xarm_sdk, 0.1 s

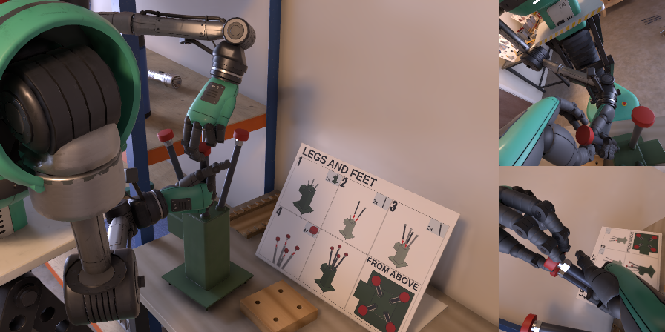R 464 16 319, 91 34 22, 37 -92 -9, 0, tips 64 97 78, 22 43 56, 5 45 53, -12 44 53, -28 41 60. L 408 -19 391, 14 16 -98, 96 22 17, 32, tips 17 -24 124, 24 -72 126, 6 -70 124, -10 -41 57, -22 -41 52. Base. Camera -284 -741 897, 66 58 -48, 66 -75 1
right.set_servo_cartesian([464.2, 15.6, 319.2, -22.3, -76.0, -136.5])
right.set_gripper_position(0)
right.move_thumb(63.9, 97.4, 77.8)
right.move_index(22.4, 43.3, 56.4)
right.move_middle(5.0, 44.7, 53.4)
right.move_ring(-11.9, 43.8, 53.2)
right.move_little(-28.4, 41.1, 60.5)
left.set_servo_cartesian([407.6, -19.0, 390.7, 169.9, -7.0, 104.4])
left.set_gripper_position(279)
left.move_thumb(16.7, -24.3, 124.2)
left.move_index(23.7, -71.8, 125.6)
left.move_middle(5.5, -69.9, 123.9)
left.move_ring(-9.7, -40.5, 56.8)
left.move_little(-22.1, -40.7, 52.0)
base.move(0.0, 0.0, 0.0)

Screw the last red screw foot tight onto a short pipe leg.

right.set_servo_cartesian([463.4, 17.5, 317.9, -24.5, -77.1, -134.4])
right.move_thumb(64.7, 95.5, 80.0)
right.move_index(22.5, 45.4, 55.8)
right.move_middle(5.0, 46.2, 52.2)
right.move_ring(-12.1, 45.4, 51.6)
right.move_little(-28.5, 41.5, 59.7)
left.set_servo_cartesian([406.9, -17.4, 390.5, 168.1, -1.2, 134.1])
left.set_gripper_position(287)
left.move_thumb(16.7, -23.3, 124.2)
left.move_index(23.6, -71.2, 125.5)
left.move_middle(5.5, -69.7, 124.4)
left.move_ring(-9.7, -40.5, 58.8)
left.move_little(-21.8, -40.7, 52.1)
base.move(0.0, -0.1, 0.0)
